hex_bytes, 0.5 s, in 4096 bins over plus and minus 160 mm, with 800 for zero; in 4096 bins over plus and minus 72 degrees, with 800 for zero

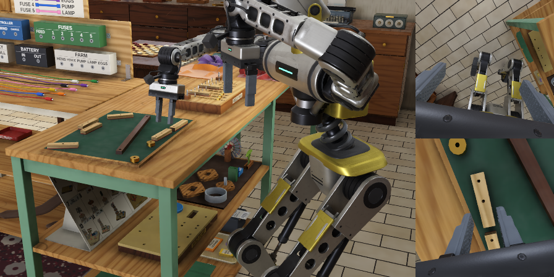R -140 548 1639, -9 98 -17, -88 0 47, 35. L 74 331 1181, 0 100 0, -38 0 93, 110. Base. Camera 1371, 0 35 94, 100 -1 0

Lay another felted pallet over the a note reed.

7CE801902800800800ADD800800800800800800000800800800
